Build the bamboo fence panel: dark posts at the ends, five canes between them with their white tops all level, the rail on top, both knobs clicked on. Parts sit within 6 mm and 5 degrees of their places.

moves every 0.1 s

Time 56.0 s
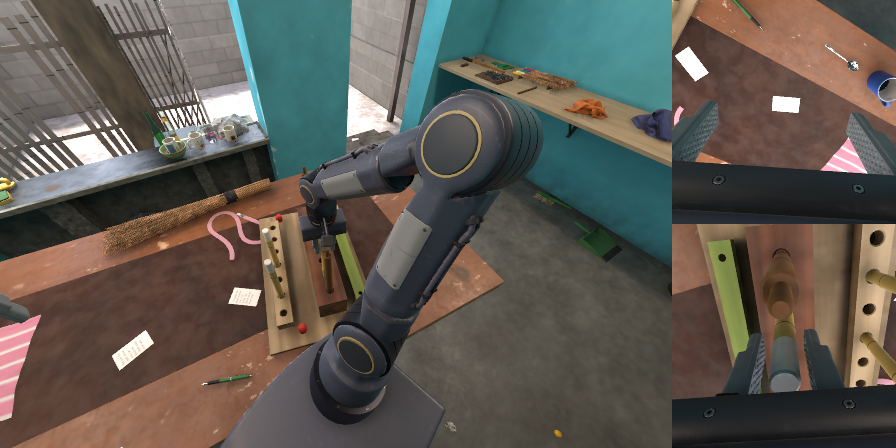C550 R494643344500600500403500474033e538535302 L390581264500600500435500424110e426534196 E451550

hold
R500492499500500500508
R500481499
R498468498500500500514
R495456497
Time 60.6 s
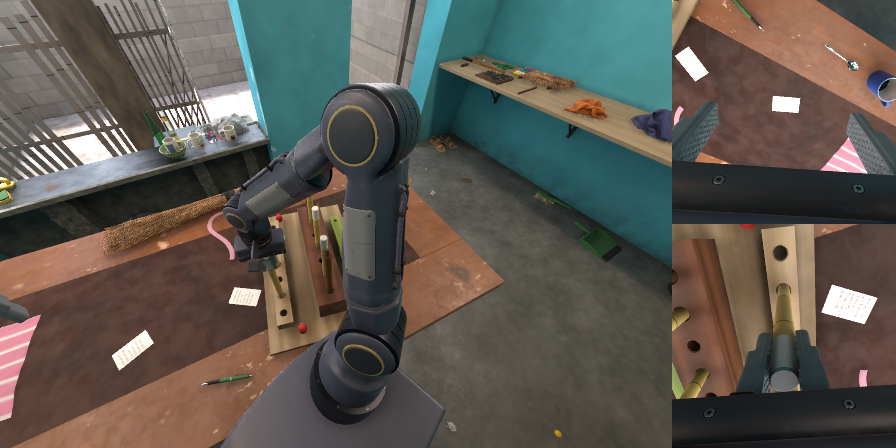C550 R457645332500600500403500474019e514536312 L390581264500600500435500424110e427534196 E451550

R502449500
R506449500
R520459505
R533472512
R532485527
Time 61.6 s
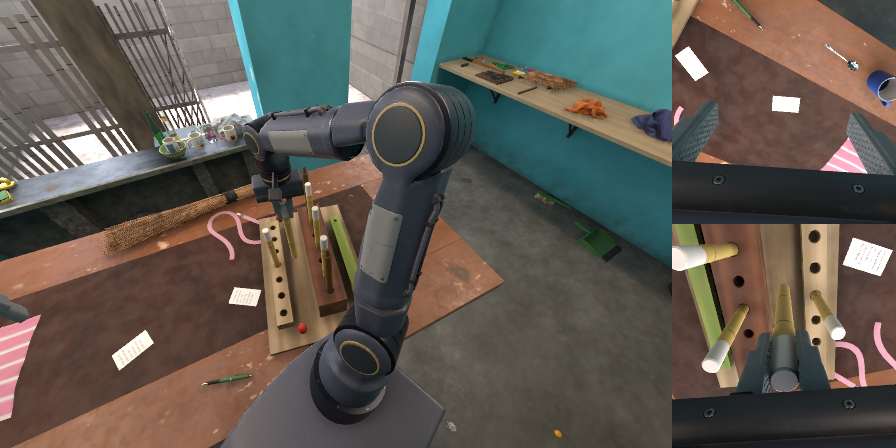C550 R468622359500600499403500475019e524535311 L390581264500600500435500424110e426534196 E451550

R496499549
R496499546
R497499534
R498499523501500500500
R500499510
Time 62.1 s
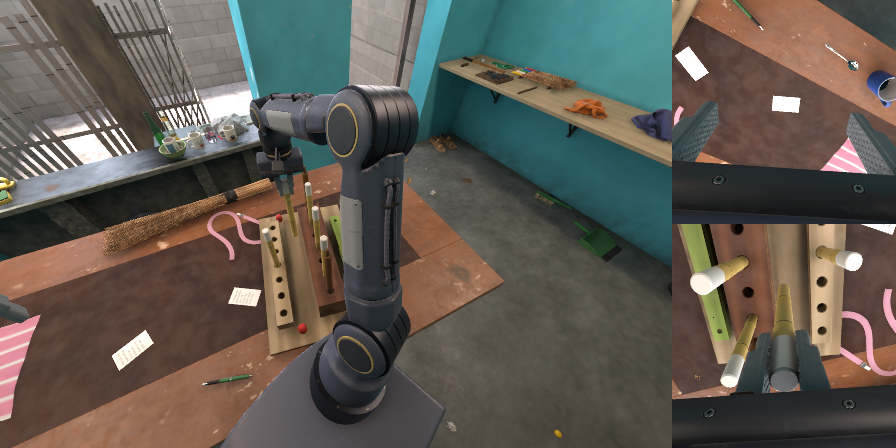C550 R467622379500600500403500474019e513540320 L390581264500600500435500424110e427534196 E451550

hold
hold
R500499499
R502499500
R510499502
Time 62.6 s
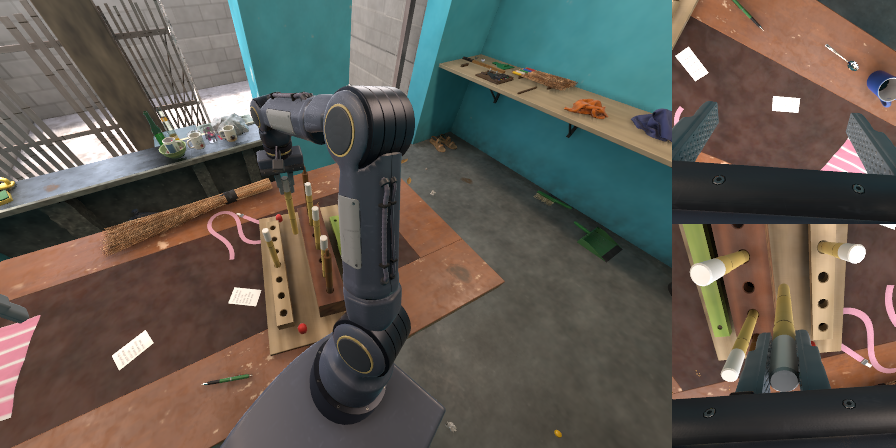C550 R467622380500600500403500474019e513540320 L390581264500600500435500424110e427534196 E451550

R521499505
R532499508
R537500509499500500500
R531506507
R520512504
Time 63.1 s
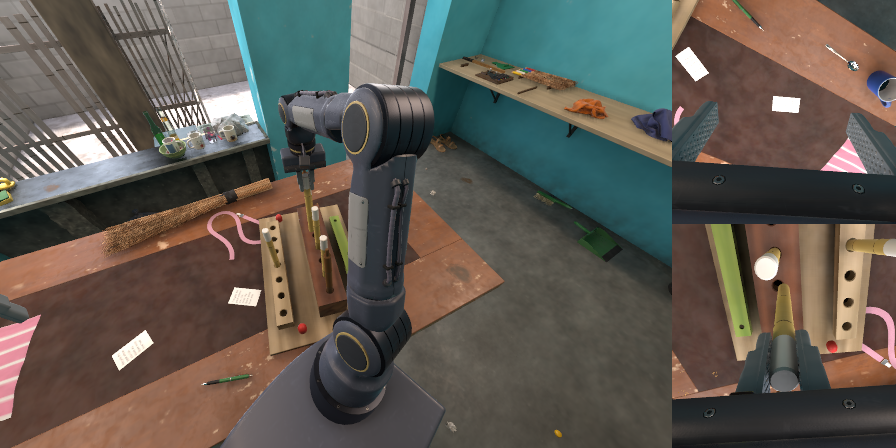C550 R482623384500600499403499474019e518539320 L390580264500600500435500424110e426534196 E451550

R509515502
R503515500
R501514498
R500515498
R500517499
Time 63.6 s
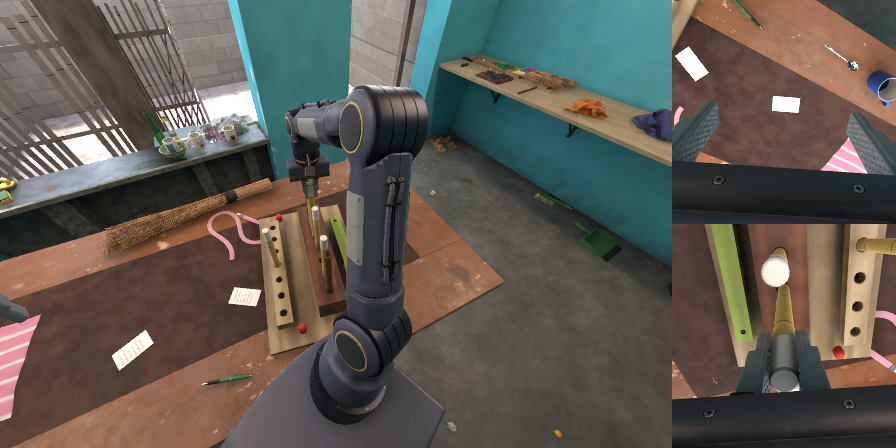C550 R483632385500600499403500474019e517540322 L390580264500600500435500424110e426534196 E451550

R501521499
R500521499
R500520499
R500516499
R501512499
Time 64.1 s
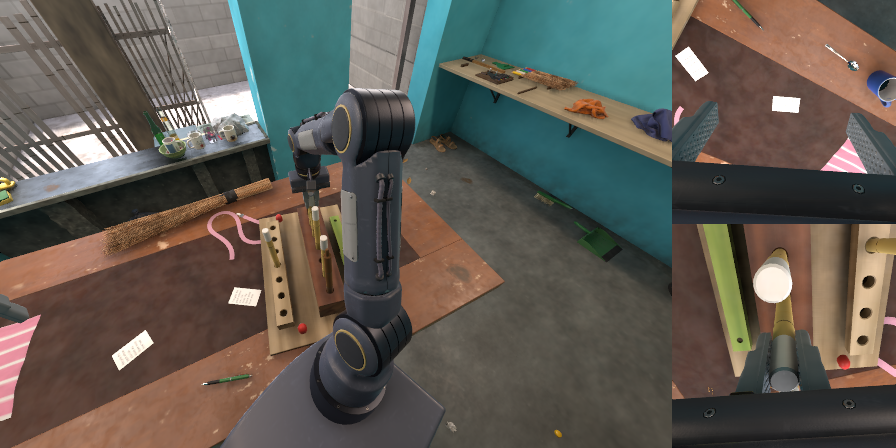C550 R483642385500600499403500474019e514543325 L390580264500600500435500424110e426534196 E451550

R501506499
hold
R500502499
hold
R500502499500500500514
hold
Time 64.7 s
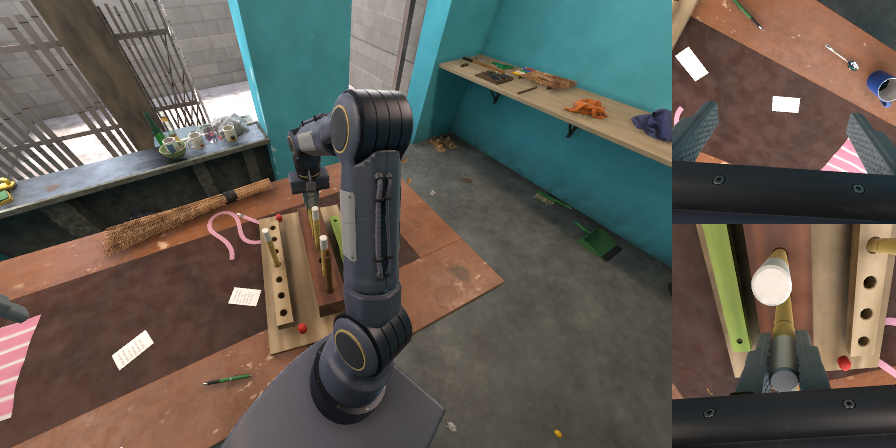C550 R483642385500600499403500474019e514543326 L390581264500600500435500424110e426534196 E451550

hold
hold
hold
hold
R501497499500500500508
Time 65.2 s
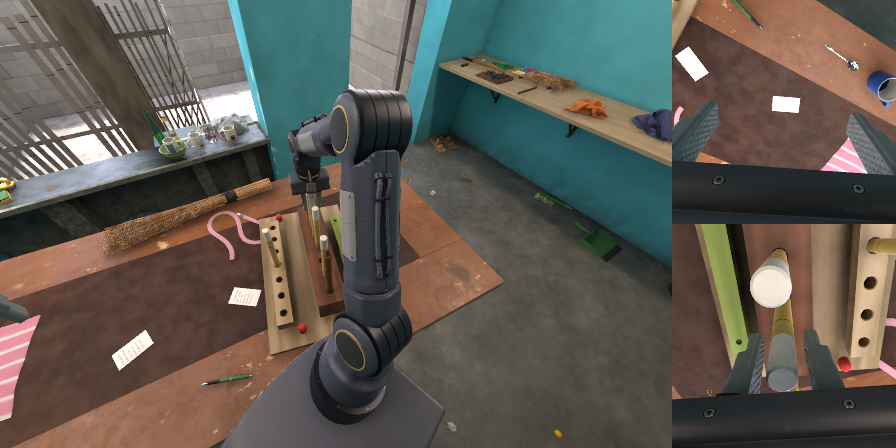C550 R483643385500600499403500474039e514543326 L390580264500600500435500424110e426534196 E451550

R501489499
R500479499500500500514
R497467496
R492460493
R481463485
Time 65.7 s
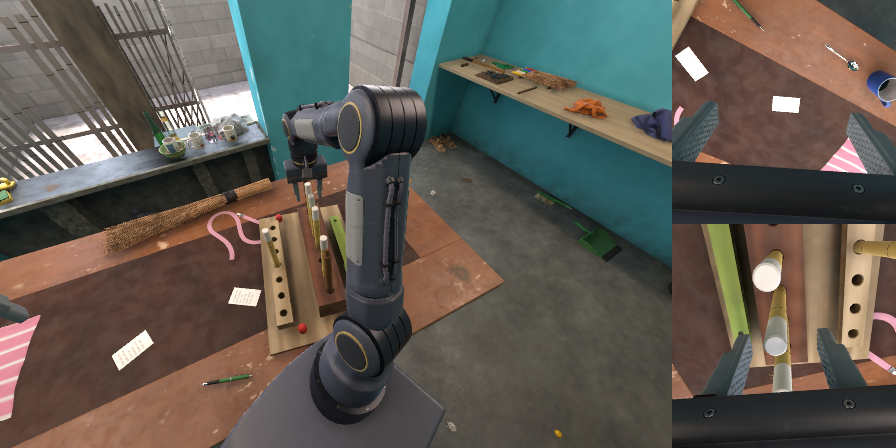C550 R481629383500600499403500474055e517540322 L390580264500600500435500424110e426534196 E451550

R470475477
R462493471
R462510472501499500500
R462521472
R465525473
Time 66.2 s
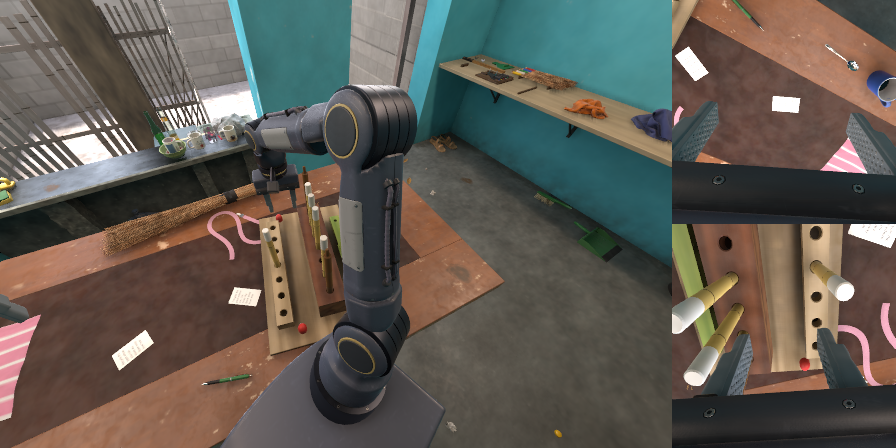C550 R462631370500600500404500474055e513539319 L390581264500600500435500424110e426534196 E451550

R467525475
R471522477
R478516483
R485511488
R493505494
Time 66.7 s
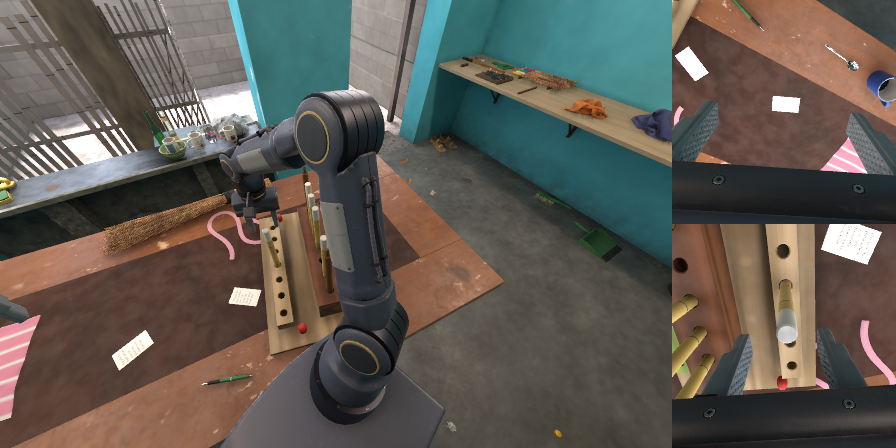C550 R450640361500600500404500474055e504541320 L390581264500600500435500424110e427534196 E451550

R498501497
R501499499
hold
hold
hold
hold
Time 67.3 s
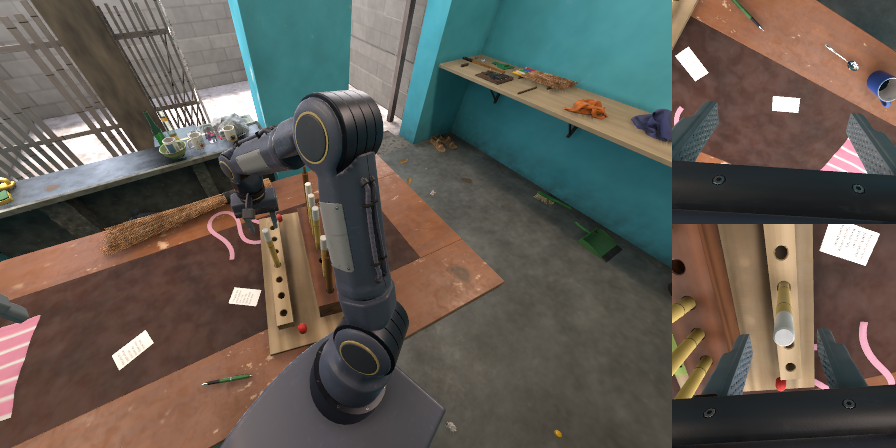C550 R450640361500600500404500474055e503541320 L390581264500600500435500424110e427534196 E451550

R501501499500500500491
R501509500500501500500
R500518500500501500479
R500526501
R501530500500500500473
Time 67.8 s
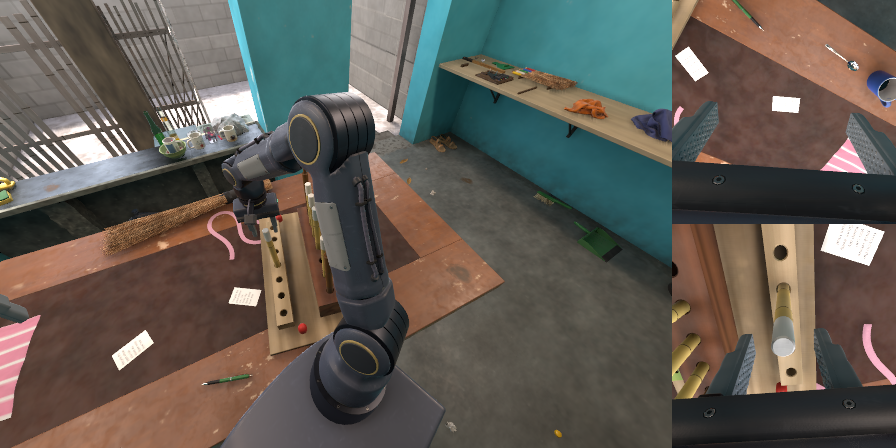C550 R449645361500600500403500474050e500543322 L390581264500600500435500424110e427534196 E451550

R501527499
R501519499
R501509499
hold
hold
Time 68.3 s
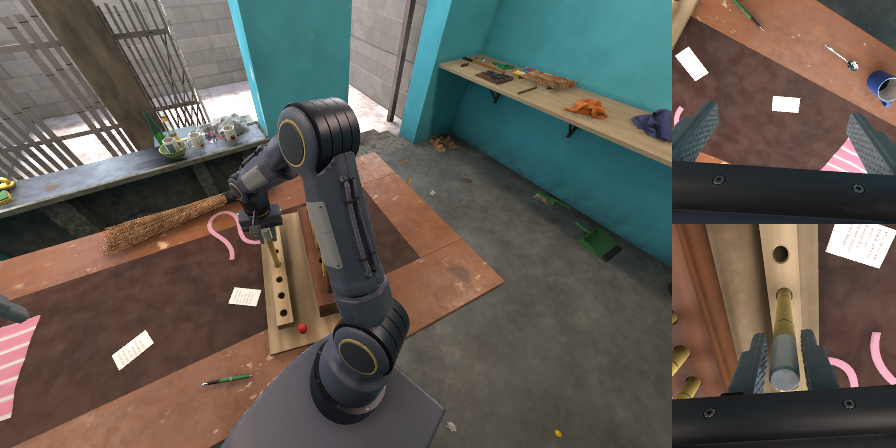C550 R450656361500600500403500474028e497546325 L390580264500600500435500424110e427534196 E451550

R500499500500500500472
hold
hold
hold
hold
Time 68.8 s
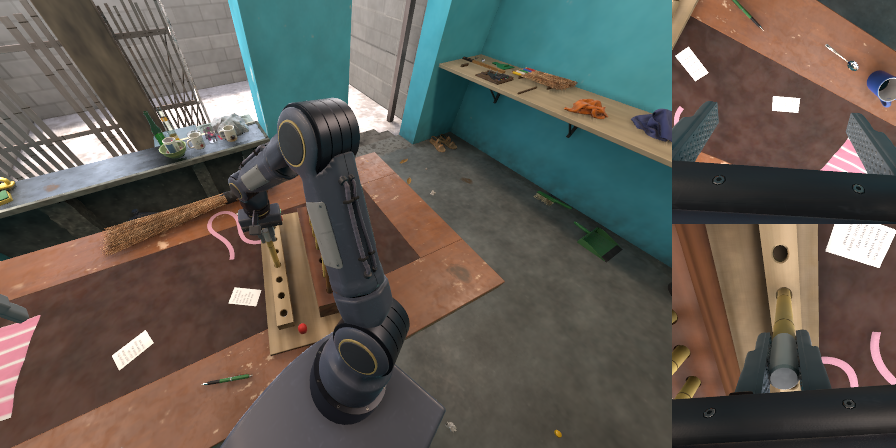C550 R449656361500600500403500474019e496546325 L390581264500600500435500424110e427534196 E451550

hold
R501498499
R501488499
R501476499
R501462499
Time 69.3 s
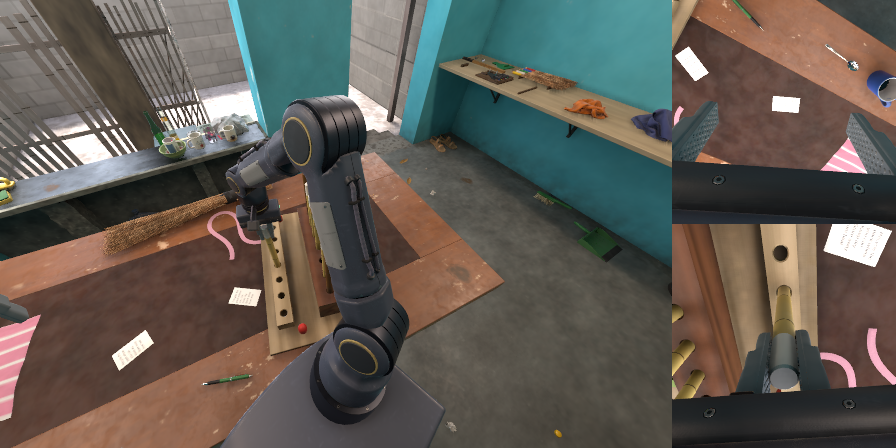C550 R450651361500600500403500474019e499544323 L390581264500600500435500424110e427534196 E451550

R501452499
R504445500
R511447502
R528461503
R543477502
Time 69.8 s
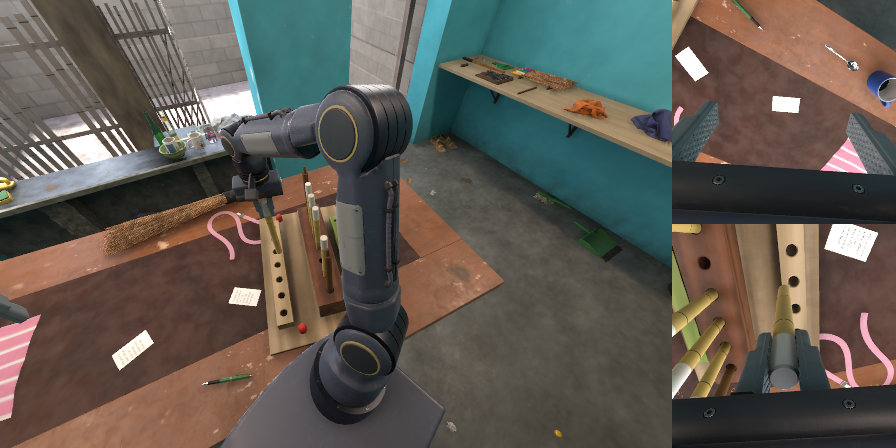C550 R457626362500600500403500474019e511538316 L390581264500600500435500424110e427534196 E451550

R548490490
R543496477
R531499474
R520499480500500500500
R509499489
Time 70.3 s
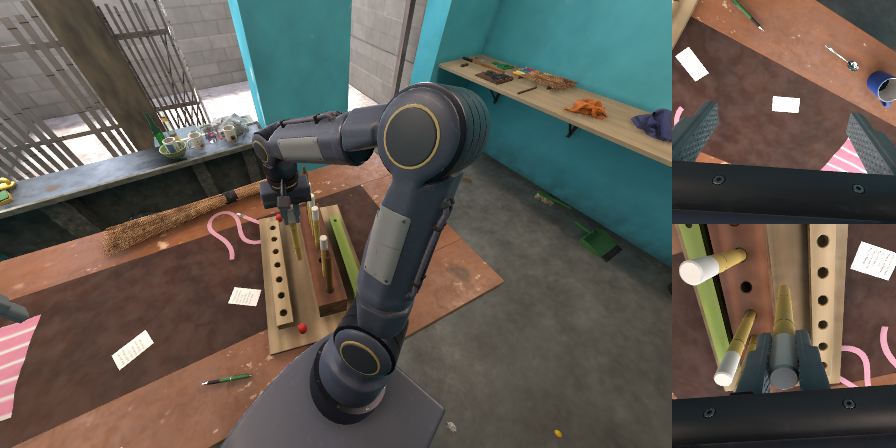C550 R473624354500600500403500474019e528535308 L390580264500600500435500424110e426534196 E451550

hold
hold
R501500499
R503500499
R510499502
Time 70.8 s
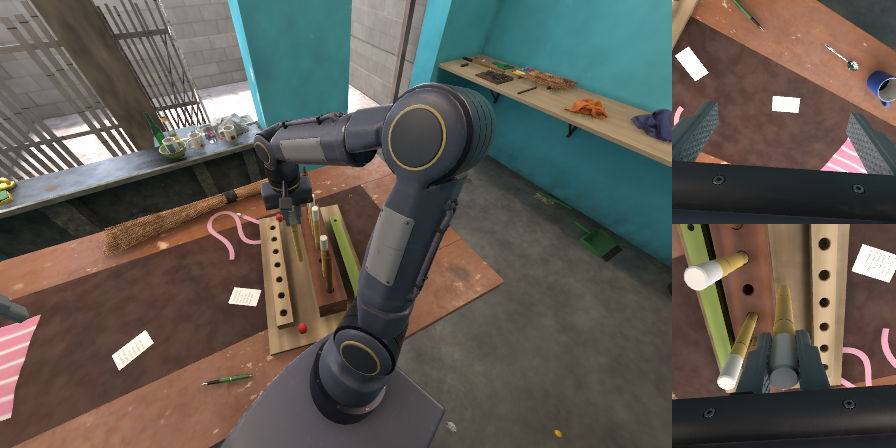C550 R474625353500600500403500474019e529535307 L390581264500600500435500424110e426534196 E451550

R519499504
R531499507
R537500509
R532504508
R524509506
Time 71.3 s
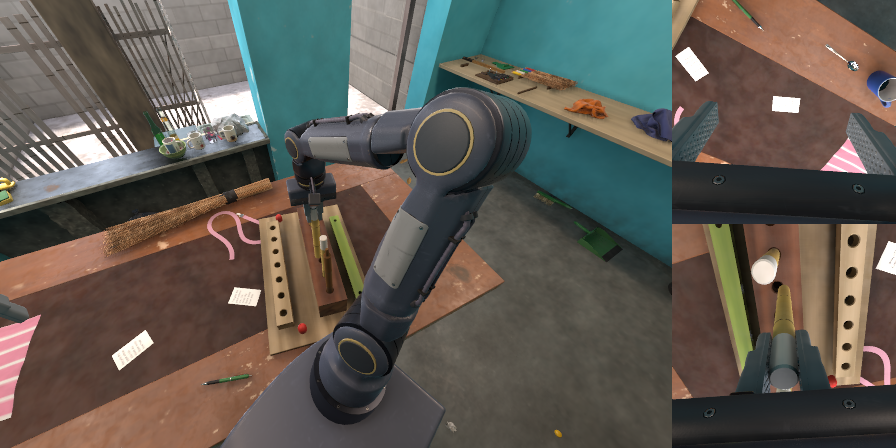C550 R489626357500600500403499474019e536535304 L390580264500600500435500424110e426534196 E451550

R512513503
R504515501
R500514498
R501513498
R501514499500500500500
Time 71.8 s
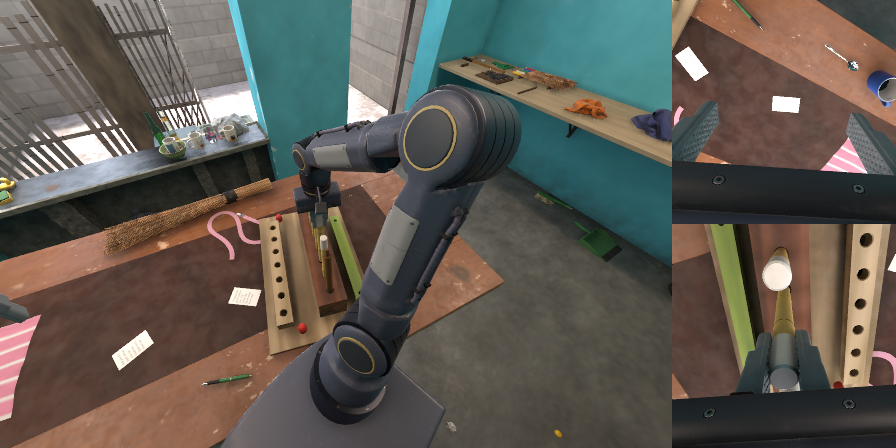C550 R491633358500600500403500474019e534535305 L390581264500600500435500424110e426534196 E451550

R501516499
R500517499
R500516499
R501514499
R501512499
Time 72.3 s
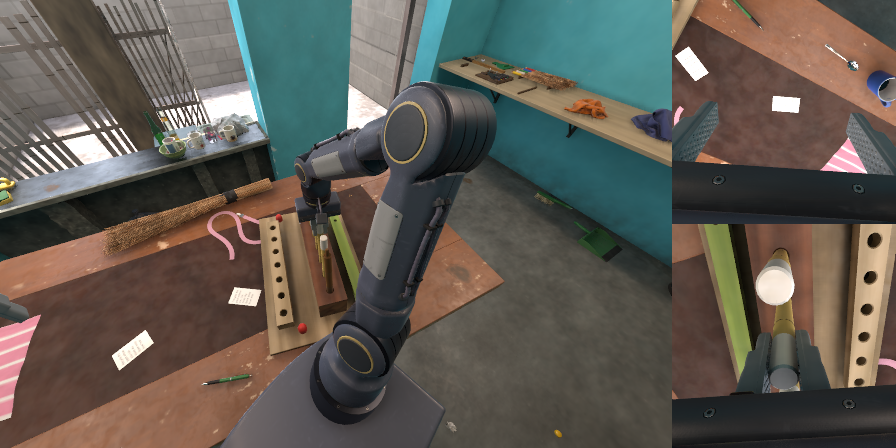C550 R491641358500600500403500474019e529535309 L390581264500600500435500424110e426534196 E451550

hold
hold
hold
R501503499500500500514
hold
hold
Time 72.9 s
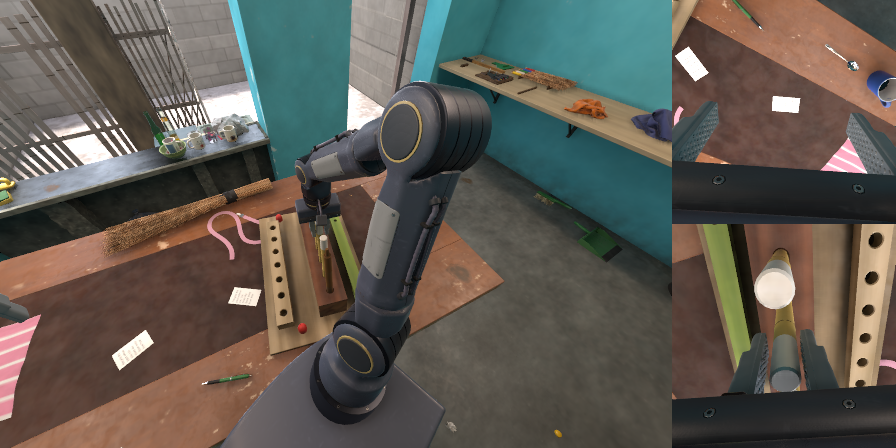C550 R491643358500600500403500475033e529535310 L390581264500600500435500424110e426534196 E451550

hold
R500497498500500500504
R500487498
R501476499500500500509
R503462501
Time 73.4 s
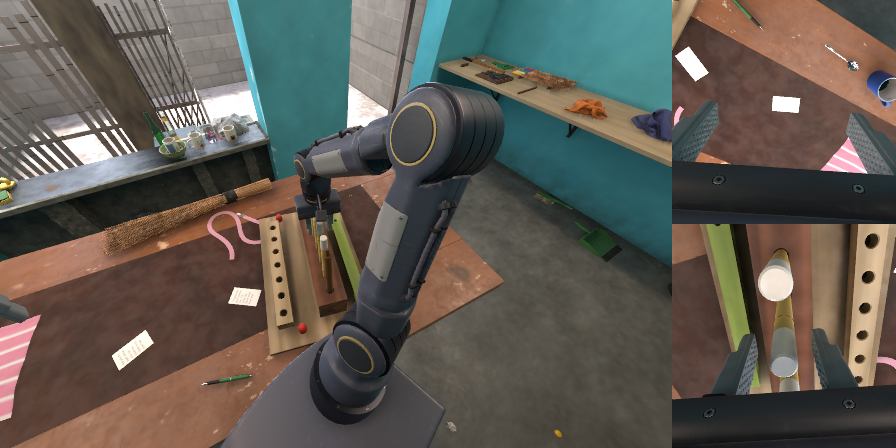C550 R491637358500600499403500475046e531535308 L390580264500600500435500424110e426534196 E451550

R507455504
R521466512
R535486521
R542508526
R540523525
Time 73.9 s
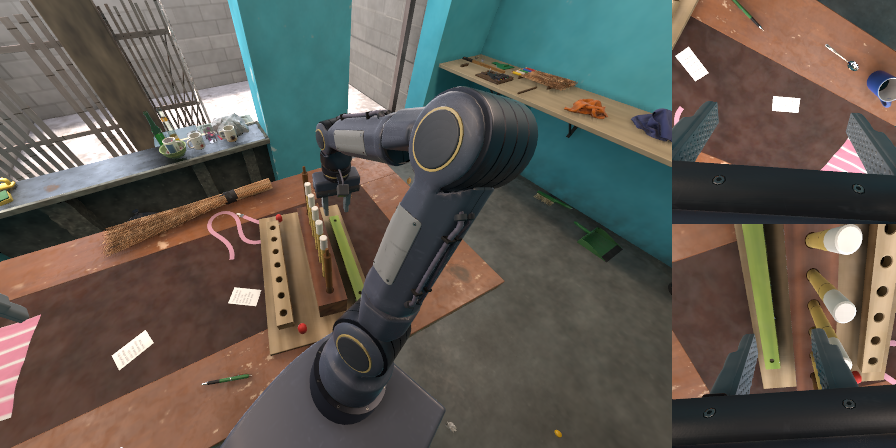C550 R504629367500600499403500475046e536535304 L390581264500600500435500424110e426534196 E451550

R530538519
R518546513
R509553508
R504554506
R502554505
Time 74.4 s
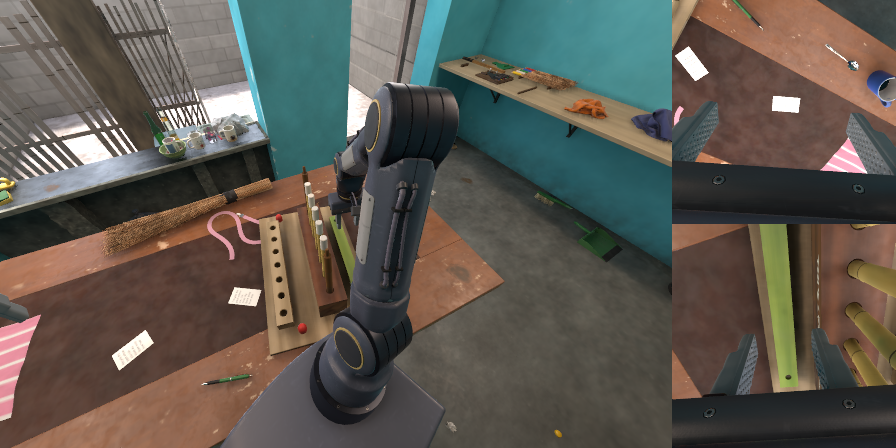C550 R511654373500600499403500475046e524538318 L390581264500600500435500424110e426534196 E451550

R502555504
R502554504
R502555504
R501552504
R501547504
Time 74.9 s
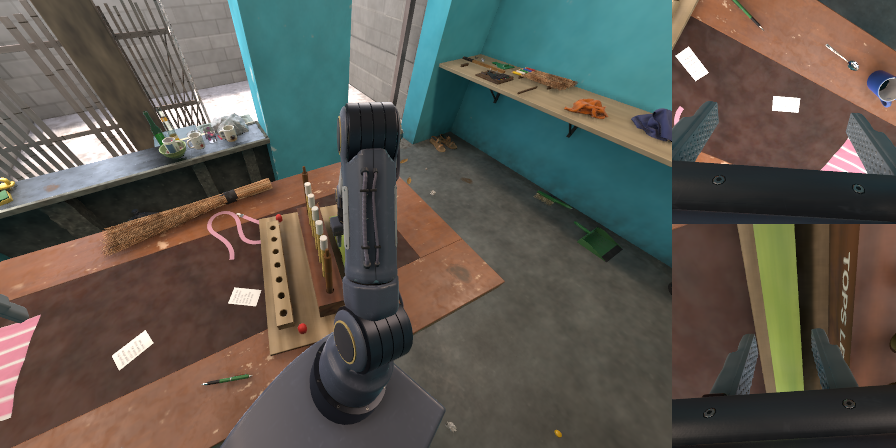C550 R512682375500600499403500475046e515552338 L390580264500600500435500424110e426534196 E451550

R501536502
R501525501
R500511501
R500503500
hold
hold
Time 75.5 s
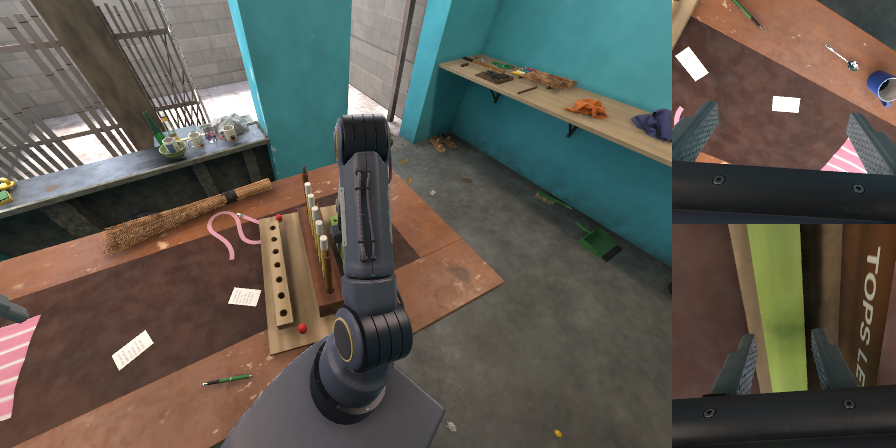C550 R512691376500600499403500475046e514561346 L390580264500600500435500424110e426534196 E451550

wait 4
R500504498
R500510498
R500513498
R500513500
R500512499
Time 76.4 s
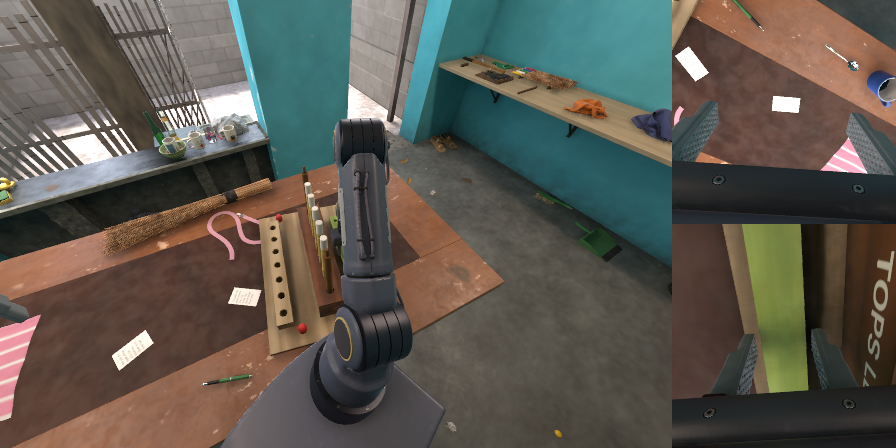C550 R512696376500600499403500475046e513564349 L390580264500600500435500424110e426534196 E451550

R501511499
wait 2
R500499499
R500499499500500500460
R500499499500500500460
R500499499500500500460
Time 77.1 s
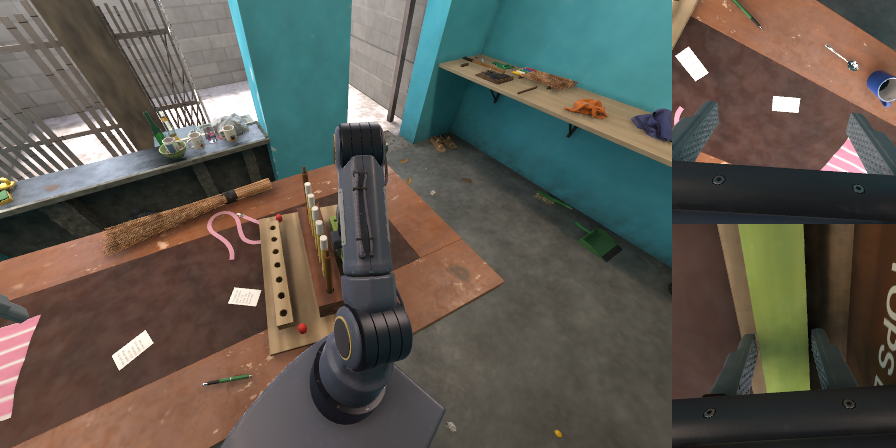C550 R512699376500600499403500475046e513567350 L390580264500600500435500424110e426534196 E451550

hold
hold
R500499499500499500460
R500499499500499500490
R500499499500500500490
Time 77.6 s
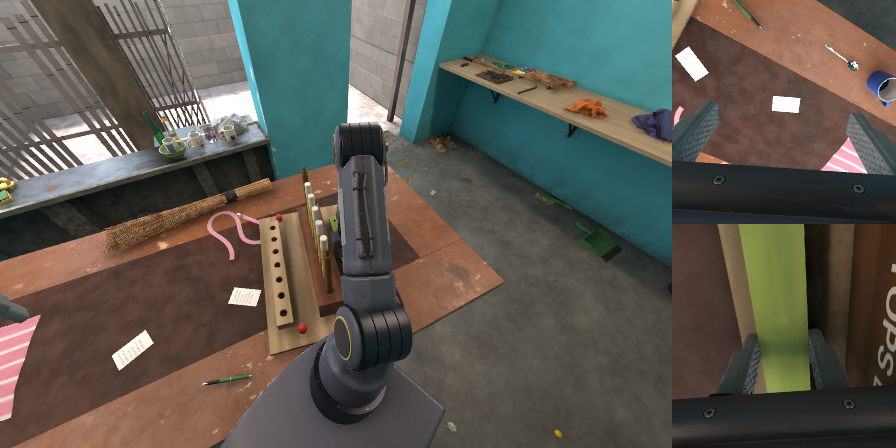C550 R512699376500600499403500474039e513567350 L390580264500600500435500424110e426534196 E451550

R500494499500500500490
R501484499
R501470500
R500458500
R500449500
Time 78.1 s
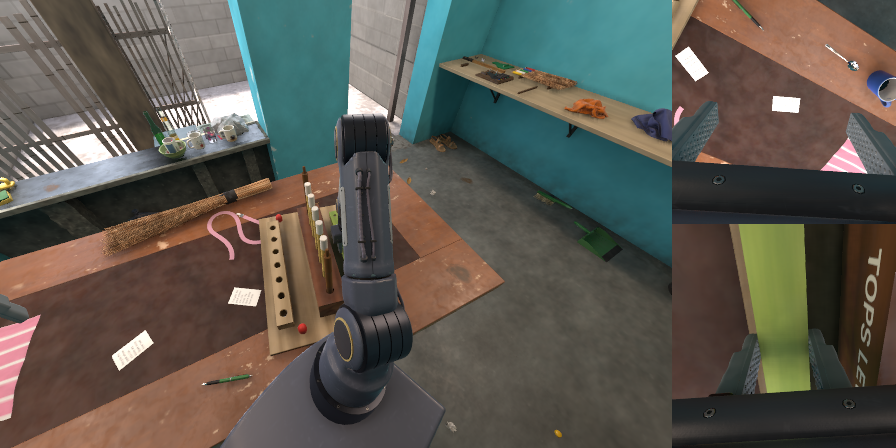C550 R512689376500600499403500474039e514559344 L390580264500600500435500424110e426534196 E451550

R500447499
R500445499
R499446499
R498446499
R496446499
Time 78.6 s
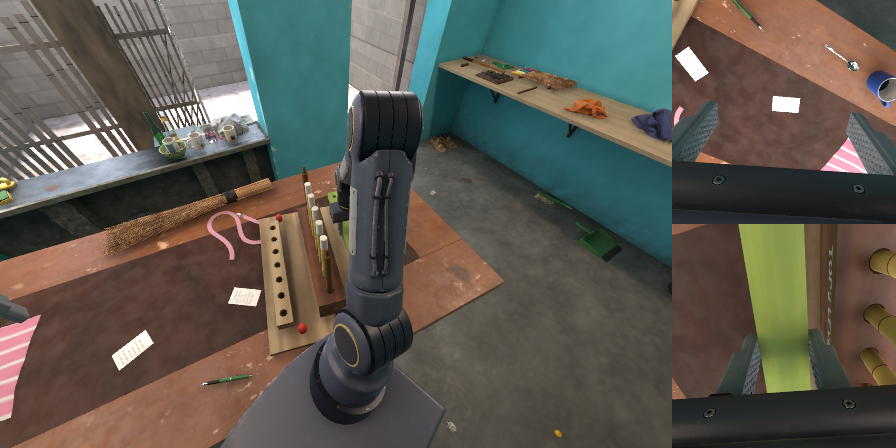C550 R512661376500600499403500474039e520543326 L390580264500600500435500424110e426534196 E451550

R494446499
R492446499500501500500
R490447498
R489447498
R489449498
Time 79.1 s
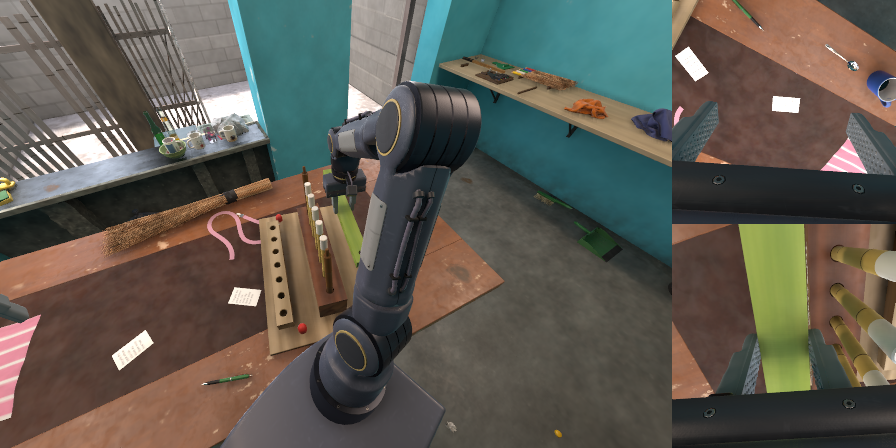C550 R507634376500600499403500475039e528536312 L390580264500600500435500424110e426534196 E451550

R490451498
R491461498
R494471498
R497483499
R499492499
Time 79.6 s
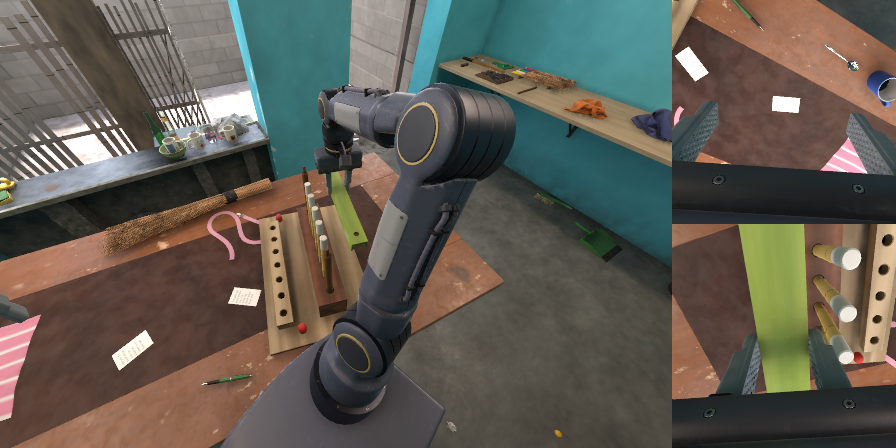C550 R504616376500600499403500475039e533535307 L390580264500600500435500424110e426534196 E451550

hold
R500499499
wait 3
R500500499
hold
hold
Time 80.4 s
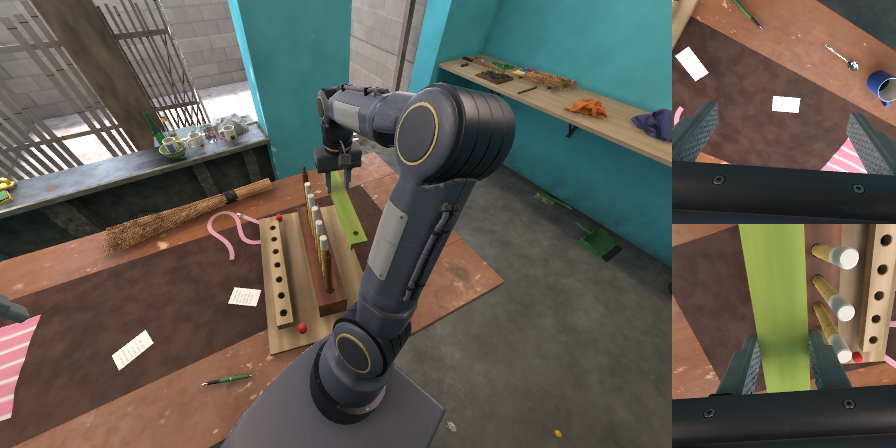C550 R503616376500600499403500475039e533535307 L390580264500600500435500424110e426534196 E451550

hold
R492499496
R482499494
R472499492501500500500
R467500490
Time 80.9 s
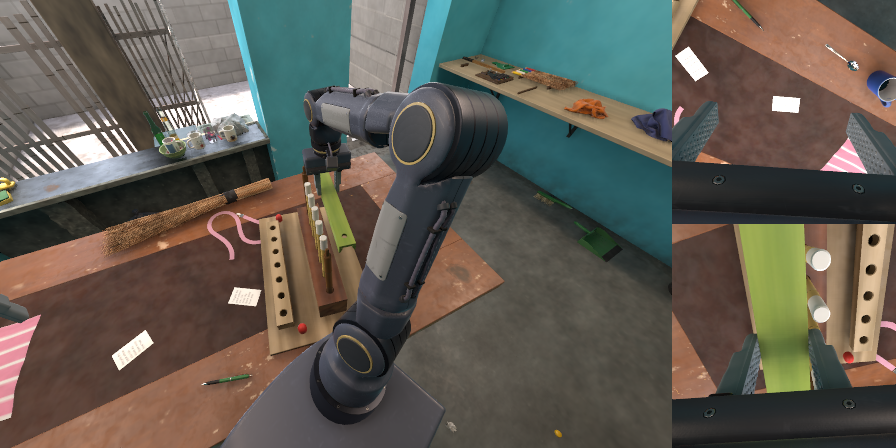C550 R495616374500600500403500475039e531535308 L390580264500600500435500424110e426534196 E451550

R470502490
R476506492
R487511496
R495514498
R500514499500501501500
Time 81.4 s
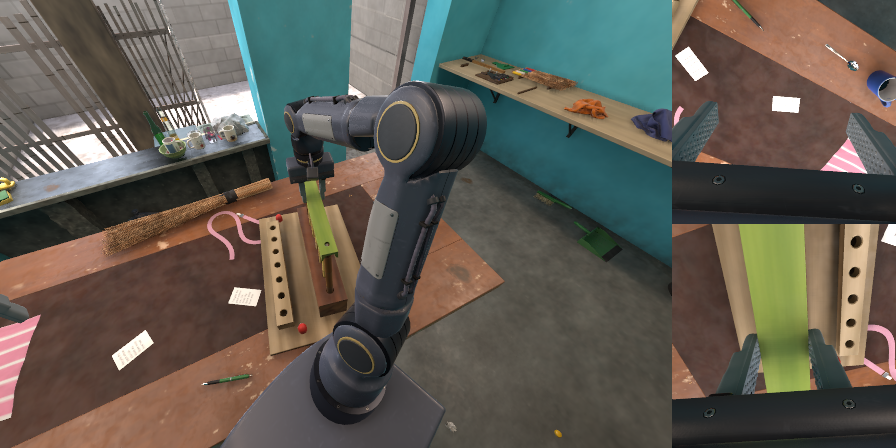C550 R487620371500600500403500475039e528535310 L390581264500600500435500424110e426534196 E451550

R501512499
R501510499
R501509499
R501506499
hold
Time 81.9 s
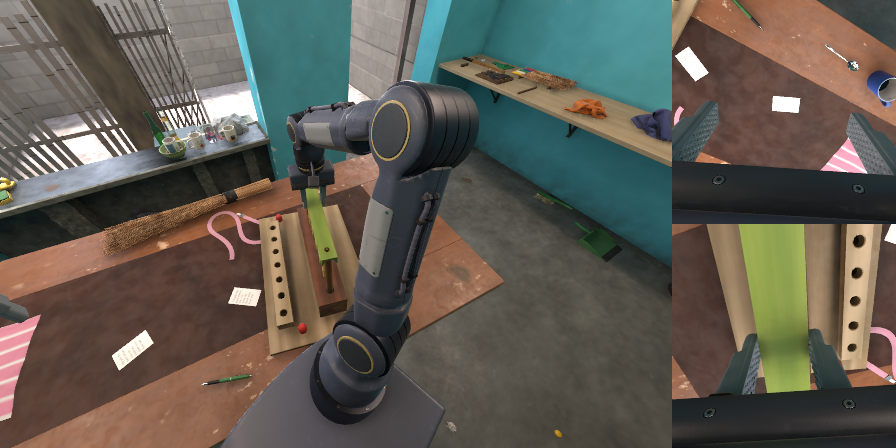C550 R487626371500600500403500476039e526536311 L390580264500600500435500424110e426534196 E451550

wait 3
R500498499
hold
R500498499
hold
hold
R500504499
R500509499
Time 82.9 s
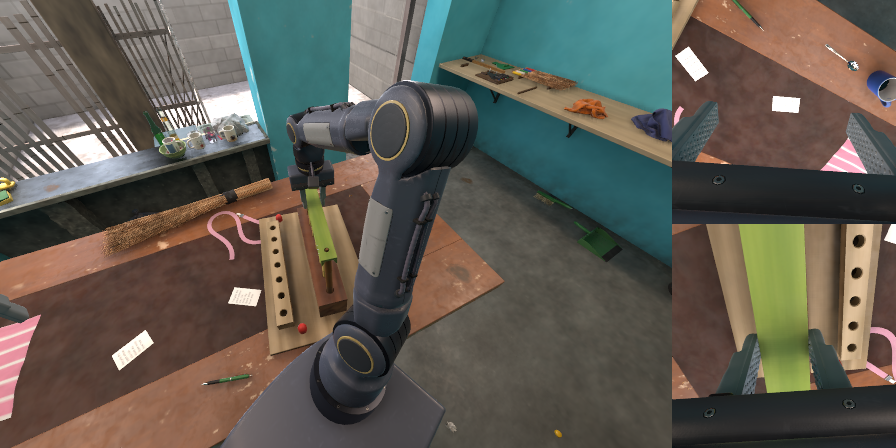C550 R486627371500600500403500476039e526536311 L390580264500600500435500424110e426534196 E451550

R501511499
R501510499
hold
hold
hold
R500503499500500500513
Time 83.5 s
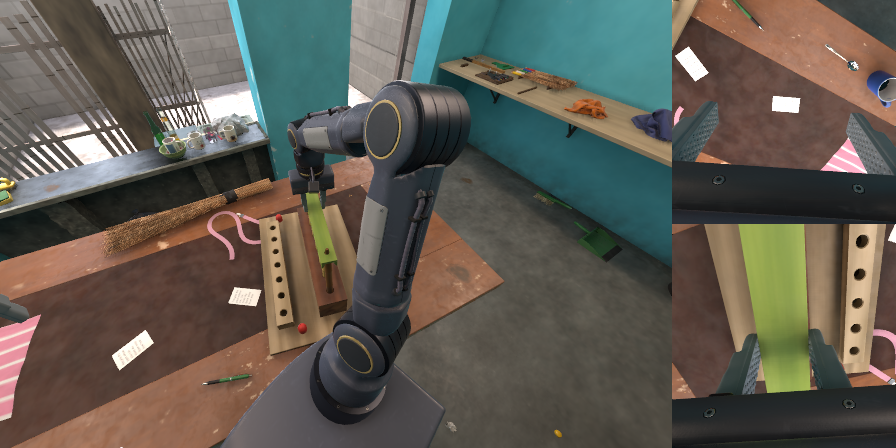C550 R486630371500600500403500476039e525536313 L390581264500600500435500424110e426534196 E451550

hold
hold
hold
R501497498
R501487497
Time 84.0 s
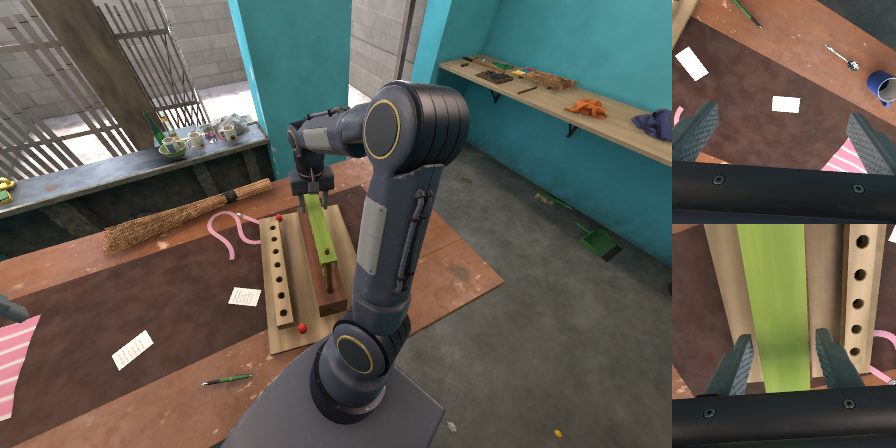C550 R486630371500600499403500476052e524536313 L390580264500600500435500424110e426534196 E451550

R498479493500499500500
R492477478498496498500
R486482462496492497496
R481489451495489496500
R480497447495488496494
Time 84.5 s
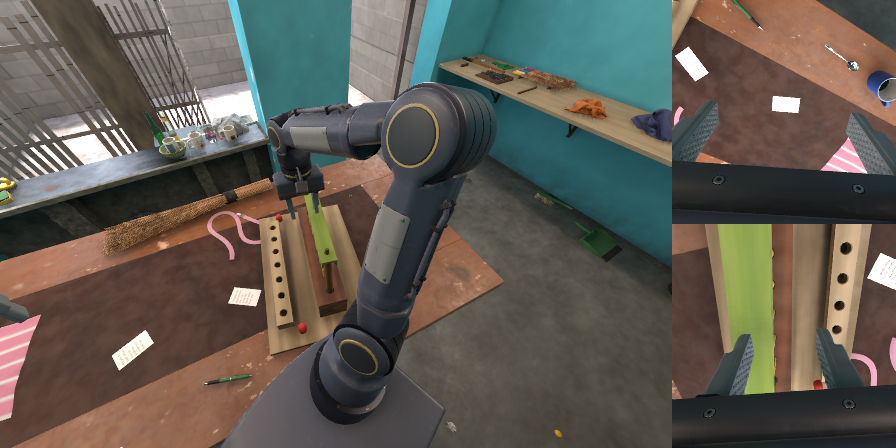C550 R480622356505600495407502464047e529535308 L390580264500600500435500424110e426534196 E451550

R481505445494488496500
R483512447494487496500
R487523450493487495500
R491533456493487495500
R497543464493487495500
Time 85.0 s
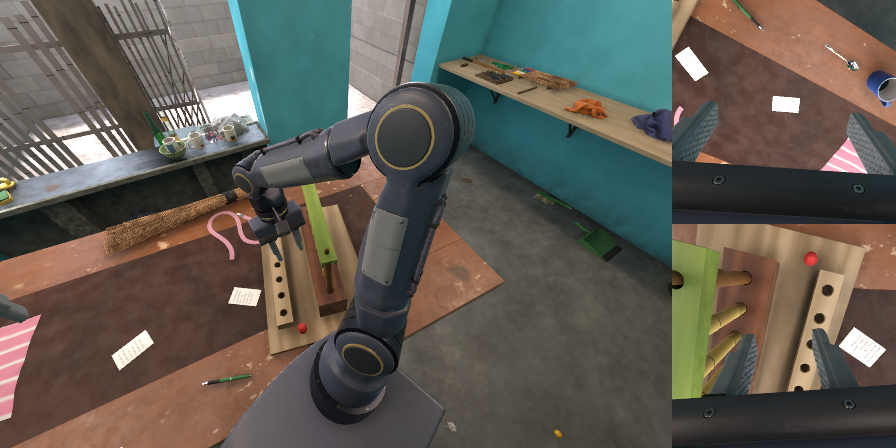C550 R473631333514598487416505446046e525534308 L390581264500600500435500424110e426534196 E451550

R501548472494488496500
R504551476494488497500e461506514
R505551478494489497500
R505551479495489496500
R504551479495489496500
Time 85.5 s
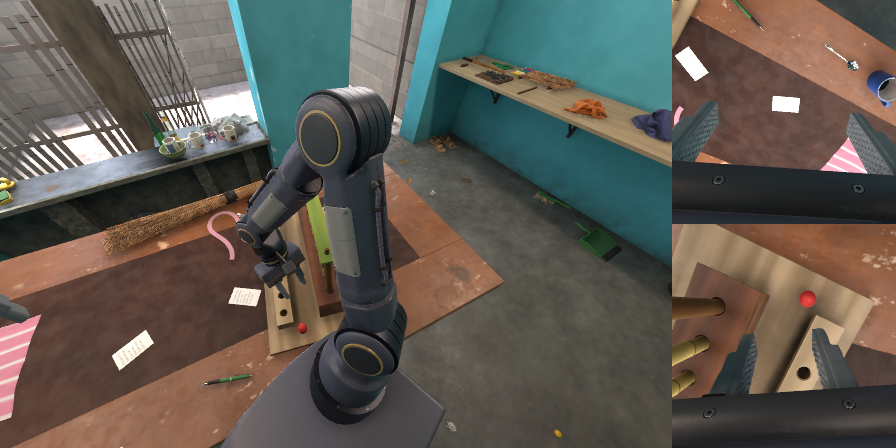C550 R475660319526595481431504427046e505539316 L390581264500600500435500424110e426534196 E451550

R504552478495488496500
R504551479495489497500
R505550480495489497500
R504545482495490497500
R503535486496492498500
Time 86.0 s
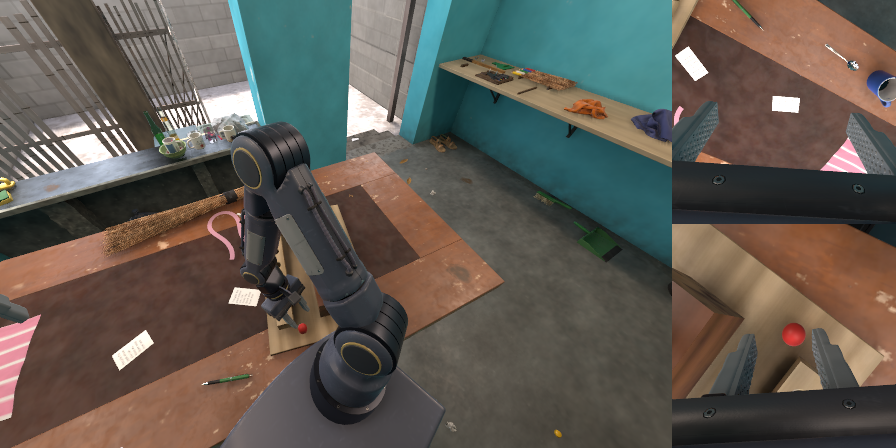C550 R477685309536591478447501415046e479555325 L390581264500600500435500424110e427534196 E451550

R502523490498495499500
R502511495499497500500
R501503498500499500500
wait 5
R501500500
hold
hold
